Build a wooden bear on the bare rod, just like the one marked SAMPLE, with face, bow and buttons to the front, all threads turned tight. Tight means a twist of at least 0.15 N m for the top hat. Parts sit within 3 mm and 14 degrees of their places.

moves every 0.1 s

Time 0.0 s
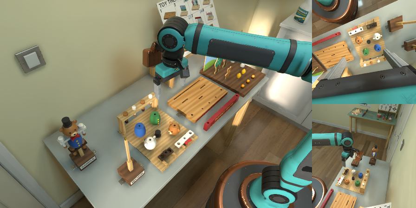C546 R513646404500600500421500438110

R501499500500500500460
R502503497501500501460
R502510492503500502460
R504525482506499505460
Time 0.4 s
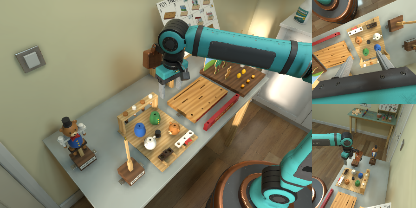C546 R513648403499600502421500438060

R505540472509498508464
R506554464512498510500
R506560460514498512500
R505564458515498513500
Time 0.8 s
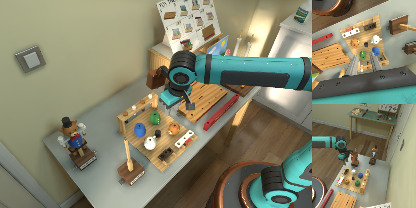C546 R514666391488598515423501437034

R506565457515497513500
R505566458514497513500
R504565460513497512500
R502561466511498511500
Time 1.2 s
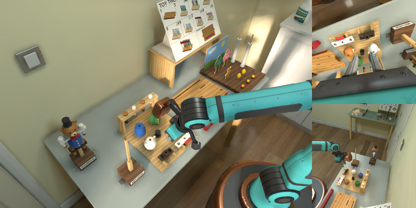C546 R515687378474592531424501435034

R500556474509498509500
R498544484506499507500
R498532491504499505500
R498518496
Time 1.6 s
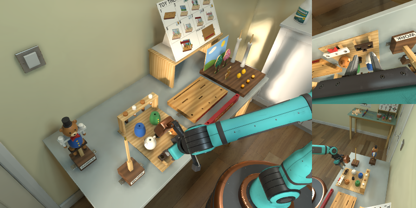C546 R514702373467587537425500434034

R499508498
R500502500
hold
hold
hold
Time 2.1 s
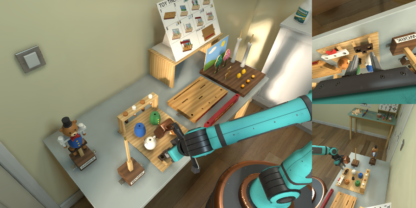C546 R514704373467587537425500433034

hold
hold
R502498499
hold
hold
R501498500
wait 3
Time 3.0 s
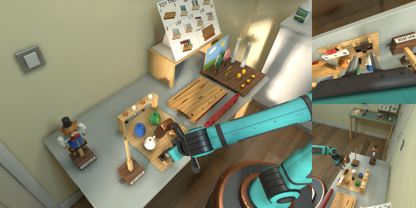C546 R514703372467587537425500433034

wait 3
R498507503
R495515507
R491523510
R491524511
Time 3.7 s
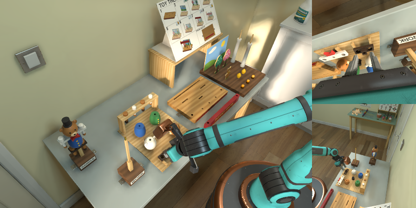C546 R513706374467587537425500433034

R492521509
R495515507
R498508503
hold
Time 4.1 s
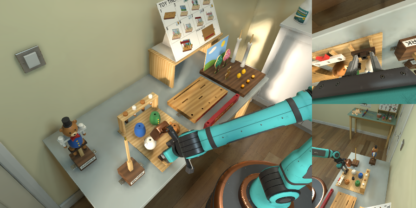C546 R510713377467587537425500433034

hold
R501499500
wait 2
R501498500500500500466
hold
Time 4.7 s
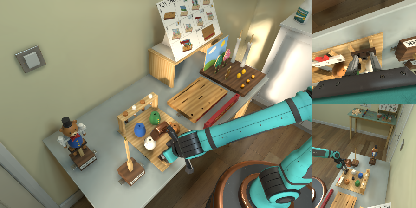C546 R510714377467587537425500433024

hold
R501499500
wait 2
R501489500
R500476499
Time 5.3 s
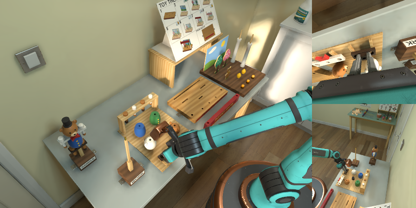C546 R510712377467587537425500433017

R495455497
R489438494
R481426491
R476421488501499501500
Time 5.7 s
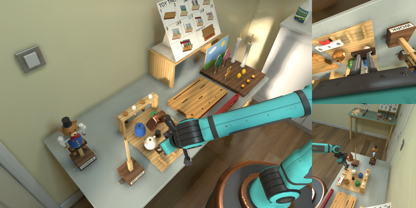C546 R507696375467587537425500433017

R473420487
R471421486
R470421486501499501500
R468423484
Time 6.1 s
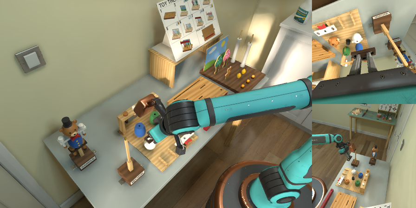C546 R496667370465586537426500432017

R462428481501498500500
R457438476500498500500
R454460472499497500500
R456481471499497500500
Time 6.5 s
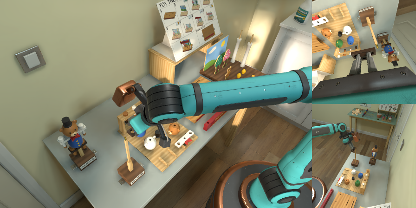C546 R484649364465586537428500431017

R465498477499497500500
R476504483
R488504491
hold
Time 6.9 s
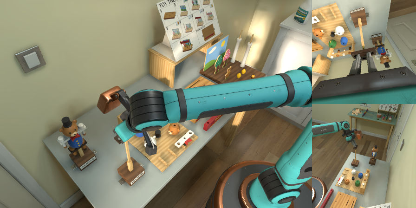C546 R474649357464587535429500429017

hold
hold
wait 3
R501504500
R501509500
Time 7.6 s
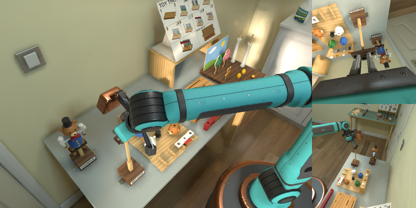C546 R474650357464587535429500429017

R501514501
R501517500
R502519500
R502522500
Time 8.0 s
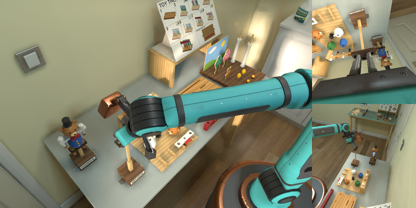C546 R474656357464587535429500429017

R501530500
R502540500
R501549500
R502553500
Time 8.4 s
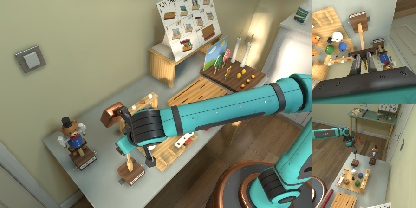C546 R474668357464586535429500429017

R502554500
R502551500
R502543499
R501533499
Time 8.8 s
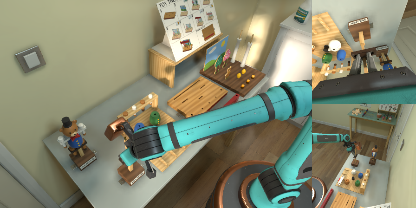C546 R474684357464586535429500429017

R501522499
R501514500
R501507500
hold
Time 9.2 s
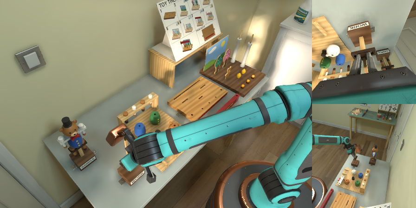C546 R474692357464587535429500429017

hold
hold
hold
R501499500500500500522
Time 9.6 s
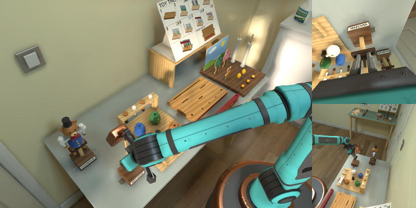C546 R474692357464586535429500429020

hold
hold
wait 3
R508494498499499499500
R515489498497499497500
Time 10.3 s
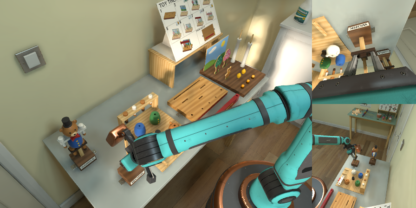C546 R474692357464587535429500429039

R528487506493497493500
R536489519489495489500
R533491540489490488500
R521491557491486490500
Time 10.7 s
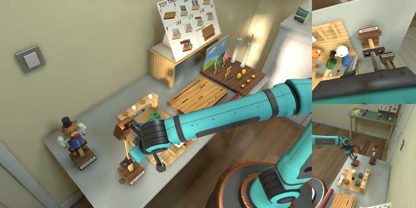C546 R484689362472593525433500425039

R502488568495481494500
R487485571499479498500
R477484572501477500500
R473483572502477502500
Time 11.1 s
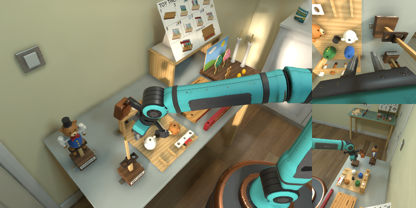C546 R481685385472595514452499412039

R472486570501477502500
R473489567501478502500
R475496557501481502500
R478502546501485502500
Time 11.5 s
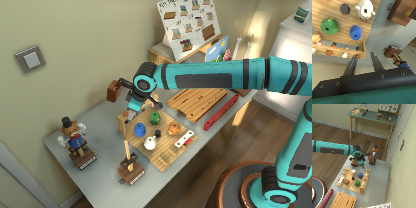C546 R472681407468594507476499403039

R483506531501489502500
R489507520
R495505510501497501500
hold
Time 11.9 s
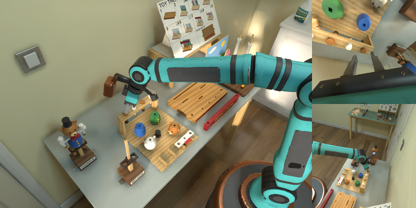C546 R467684415466594504485499401039

hold
hold
R498506500
R496513500
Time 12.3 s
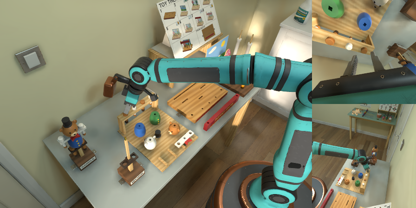C546 R467685416466594505486500401039

R493520500
R493521500
R495517500
R496512501
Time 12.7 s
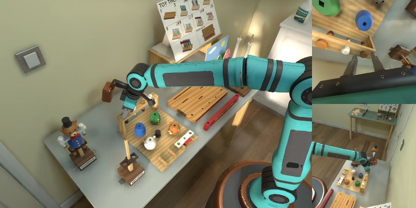C546 R464692416466594505486500401039

hold
R500503500
R501500500
hold
hold
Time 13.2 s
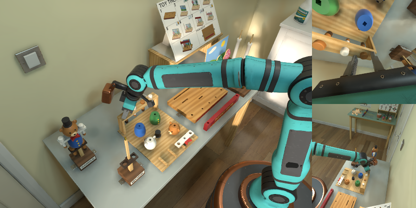C546 R464694416466594505486500401039

R501498500500500500461
hold
hold
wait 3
R501489500
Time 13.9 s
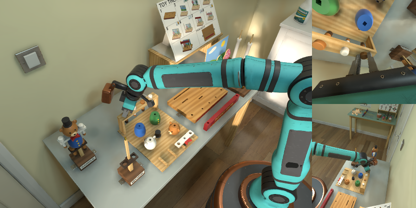C546 R463694416466594505486500401021

R501478500
R501465500
R502457500
R502458499
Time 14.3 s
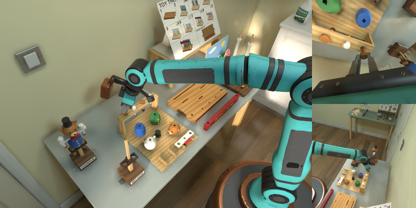C546 R463685416466594505486500401021

R502460498500499500500
R503464489500495500500
R506466477500489500500
R511473455500478500500
